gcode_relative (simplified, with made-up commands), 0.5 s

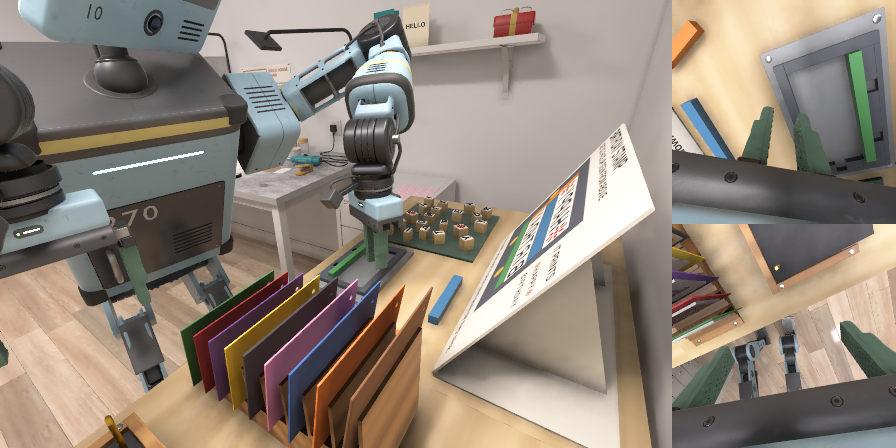R 406 -158 161, -1 0 -100, 0 -100 0, 110. L 442 254 64, 6 -2 -100, -94 34 -7, 23. Base. Camera 785 -124 366, -70 59 -41, 67 74 -7

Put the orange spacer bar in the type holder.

T2 G91 G1 X94.1 Y-64.6 Z-12.4 A-1.9 B-4.0 C-30.6 S22.8
